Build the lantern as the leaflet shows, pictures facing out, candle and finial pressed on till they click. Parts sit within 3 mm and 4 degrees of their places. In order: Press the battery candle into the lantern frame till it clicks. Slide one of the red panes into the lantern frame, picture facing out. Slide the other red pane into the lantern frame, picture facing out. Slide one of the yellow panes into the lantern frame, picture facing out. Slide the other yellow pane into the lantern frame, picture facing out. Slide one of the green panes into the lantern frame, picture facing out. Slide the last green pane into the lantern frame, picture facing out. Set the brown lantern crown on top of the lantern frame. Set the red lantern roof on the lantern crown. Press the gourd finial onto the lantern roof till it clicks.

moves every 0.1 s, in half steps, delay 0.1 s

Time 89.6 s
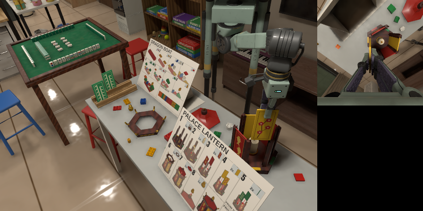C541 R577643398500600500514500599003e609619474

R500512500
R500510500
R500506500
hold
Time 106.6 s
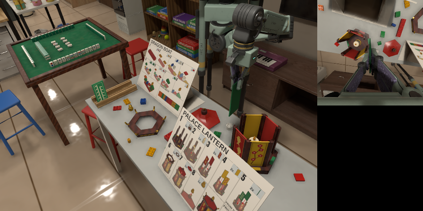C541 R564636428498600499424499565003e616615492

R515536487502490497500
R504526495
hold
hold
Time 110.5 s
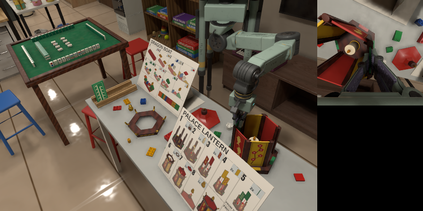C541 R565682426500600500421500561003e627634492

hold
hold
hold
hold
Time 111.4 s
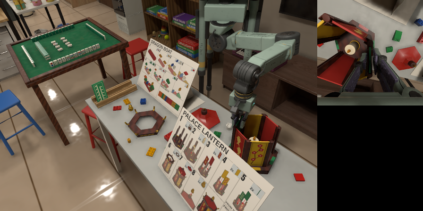C541 R566679426500600500421500561016e626631492

R484420505493502502500
R456432514479504504500
R426456524465504509500
R400472534459506511500
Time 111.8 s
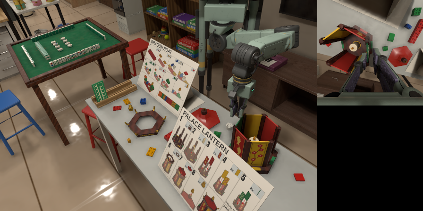C541 R559664428497599489422505562016e626624494

R384478539459508511503
R376480543469510511500e474488485
R373482543481510511504e453514459
R376484543491510511500e438520449
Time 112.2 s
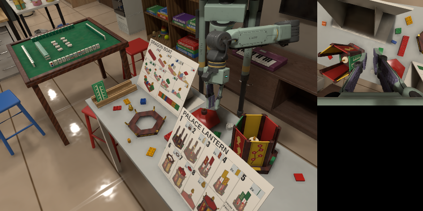C541 R534659437489593464425516564020e621622491

R374484544500510510500
R380482544502510507500
R386482543502510507500e419490467
R387482541503510510500e414516461
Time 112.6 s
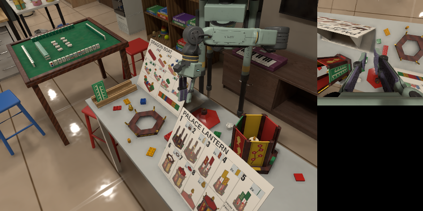C541 R508656446481591464429512569020e604621483

R395484537504510508500e417518466
R417490532502508507500e435506480
R444492523e456496491
R475496509500502503500
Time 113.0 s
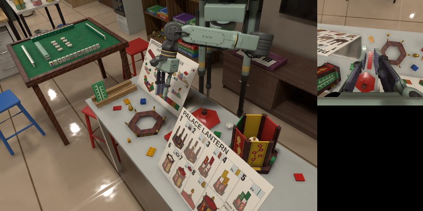C541 R488653454474591467433507574020e589623478

hold
R500500500
hold
hold
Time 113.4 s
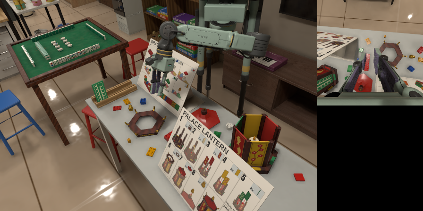C541 R486652454473591468433507574020e588623478

B498497500
B494491500
B489484500
B485477500
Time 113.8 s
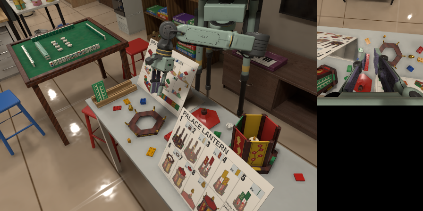C541 R484652456473591468433506574020e586623481

B481472500
B478468500
B476464500
B474461500
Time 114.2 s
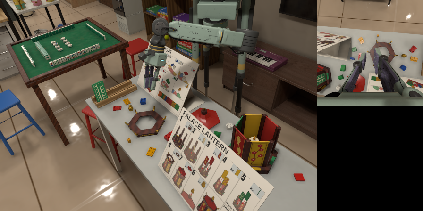C541 R475652469473591468433507574020e577623494

B473459500
B472459500
B473460500
B475462500
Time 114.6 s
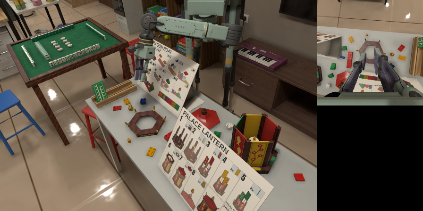C541 R463652486473591468433507574020e564623512

B477465500
B479468500
B482473500
B486479500
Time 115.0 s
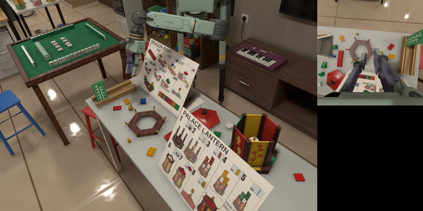C541 R453652501473591468433507574020e555623525

B490485500
B494492500
hold
hold
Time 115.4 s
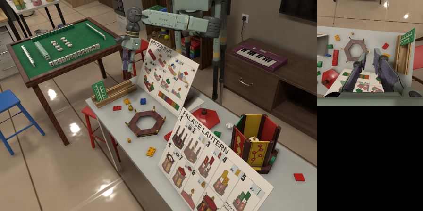C541 R449652506473591468433507574020e552623529

hold
hold
hold
R479500507500502500500
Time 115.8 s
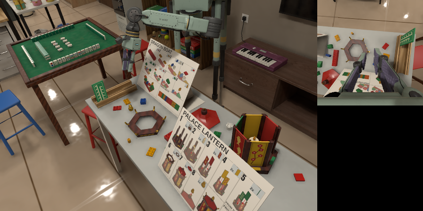C541 R449652506473591468433507574020e552623529

R456502514503504500500
R424502527504506501500
R399502536504508501500
R381502542504508501500
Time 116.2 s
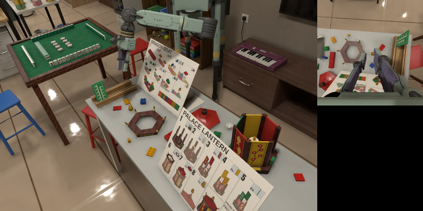C541 R437653510472591471436505577020e538622528

R378504542507508501500
R380504544516510489500
R391504539522508474500
R413504534523506470500
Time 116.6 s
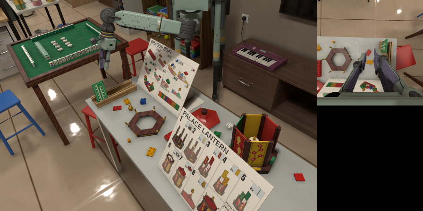C541 R412653519476595481441501581020e508621533

R434508527522504472500
R452512519521504473500
R469524514515504481500
R483534509506502489500
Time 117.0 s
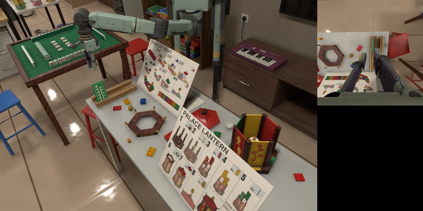C541 R398655524497600499444499583020e482623547

R494526501501500496500
R498510499
hold
hold
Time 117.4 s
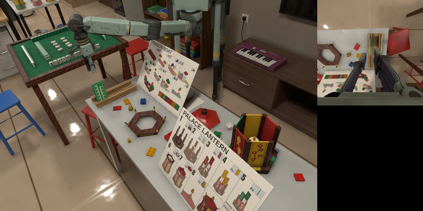C541 R397660525500600500445500583020e480625548

hold
hold
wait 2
Re502488504
Re504476508
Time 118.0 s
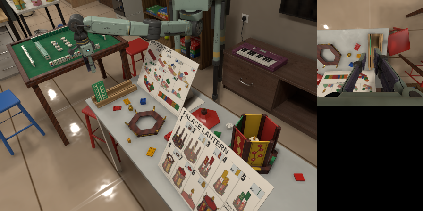C541 R397660525500600500445500583020e481624548

R500500500e505470509
Re504470511
Re503472512
Re502474514
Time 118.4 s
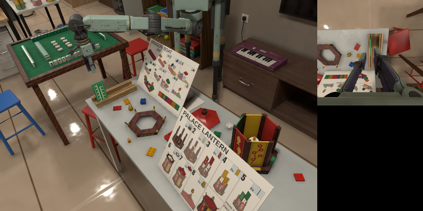C541 R397660525500600500444500583020e481618551

hold
hold
hold
R500502500
R502516501
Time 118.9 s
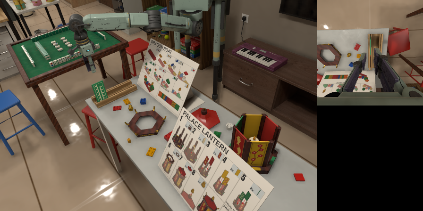C541 R397660525500600500444500583020e482616552

R500532503
R499548502
R500558500e511510486
R500554500
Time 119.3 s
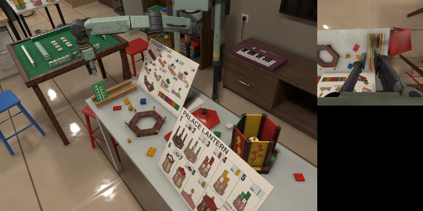C541 R397669525500600500445500583020e484618549

R500538500
R500522500
hold
hold
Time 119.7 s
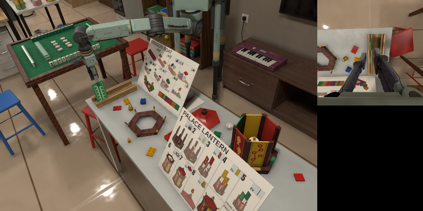C541 R397675525500600500444500583020e485619547

hold
R500512500
R500526500500500500495
R501540498
R500546500
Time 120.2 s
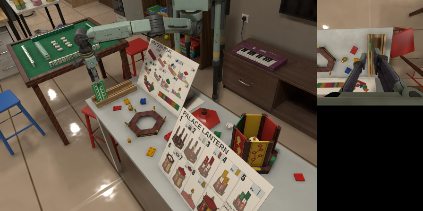C541 R397680525500600500445500583015e485621546

R500540500
R500532500
R500516500
R500506500
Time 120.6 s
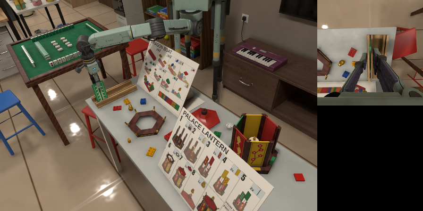C541 R397687525500600500444500583015e485624545

hold
R500500500500500500485
hold
hold
hold
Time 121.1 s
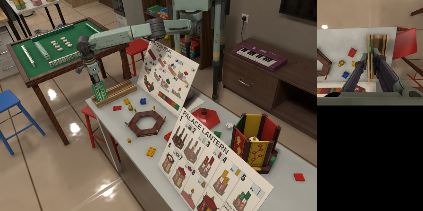C541 R397687525500600500444500583007e485624545

hold
hold
hold
hold
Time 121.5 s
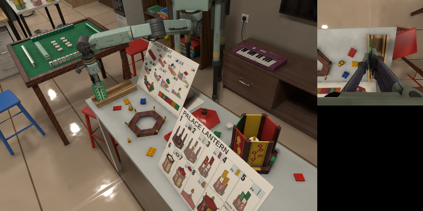C541 R397687525500600500444500583003e485624545

R500478500
R501454498499500502500
R509430492498498503500e514482498
R520422478494498505500e532488485
R542434452486496515500e573496455
